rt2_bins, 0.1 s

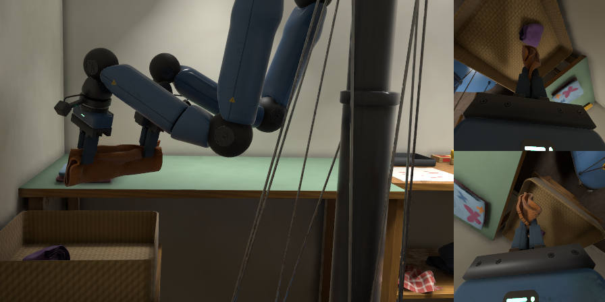R 422 87 908, 29 -10 -95, -89 32 -31, 9. L 481 254 908, 29 -11 -95, 90 -32 31, 8. Base. Camera -263 1167 1102, 39 -91 -15, -92 -39 3

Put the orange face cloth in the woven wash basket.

0 128 128 128 128 128 128 242 128 128 128 128 128 128 243 127 129 136
